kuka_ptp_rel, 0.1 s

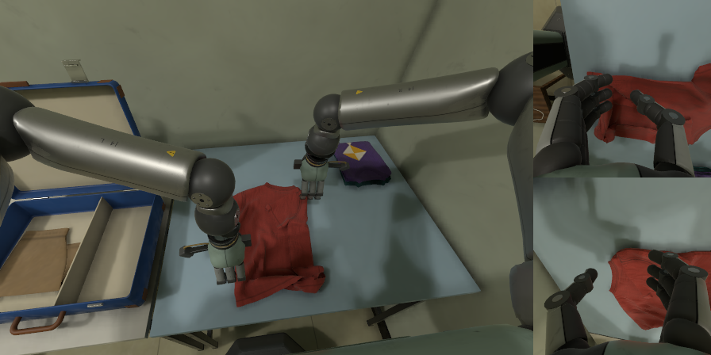R joints 104 33 -121 101 -61 -6 -17, 588 -202 862, 24 -4 -97, -96 12 -24, 74, tips 0 -47 145, 23 45 146, 0 45 147, -23 45 147. L joints 98 17 -110 126 -71 -3 19, 353 51 856, -1 1 -100, 100 3 -1, 26, tips 0 21 144, 23 -22 146, 0 -23 146, -23 -22 146. Torso joints 707. Base. Head -7 49. Camera 133 -10 1431, 65 -8 -75, -12 -99 0

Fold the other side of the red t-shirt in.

R: PTP_REL {A1 -1.16, A2 -1.57, A3 0.01, A4 -2.93, A5 0.66, A6 0.44, A7 -0.97}
R: GRIP(75.1)
L: PTP_REL {A1 -1.34, A2 -0.75, A3 -0.37, A4 0.05, A5 0.45, A6 -1.25, A7 1.69}
L: GRIP(26.4)
L: SET_thumb({thumb_x 0.0, thumb_y 3.2, thumb_z 1.5})
L: SET_index({index_x 0.0, index_y -1.4, index_z 0.7})
L: SET_ring({ring_x 0.0, ring_y -1.1, ring_z 0.7})
